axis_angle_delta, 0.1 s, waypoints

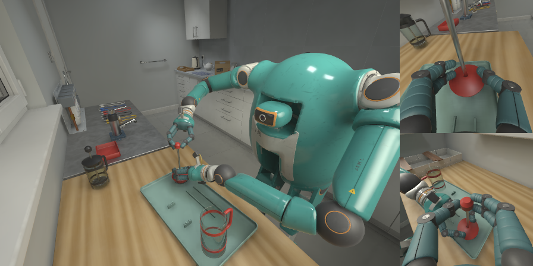R 417 -198 185, 59 69 -41, 76 -65 2, 18, tips 0 -18 145, 12 16 146, -12 17 146. L 416 -193 61, 29 -88 -38, -95 -22 -20, 37, tips 0 28 146, 12 -27 147, -12 -27 147. Base. Camera 645 387 546, -44 -78 -45, -86 50 -4

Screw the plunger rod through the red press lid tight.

right position: 0.0 0.0 -0.1; rotation: 0.64 -0.77 -0.04 0.3; gripper: 0.2; thumb: 0.0 0.5 -0.2; index: 0.0 -0.5 -0.2; middle: 0.0 -0.4 -0.1
left position: 0.1 0.3 -1.2; rotation: -0.76 0.53 0.37 0.1; gripper: 3.8; thumb: 0.0 -0.1 -0.1; index: 0.0 0.0 0.0; middle: 0.0 0.0 0.0
base: 0.0 0.0 0.0
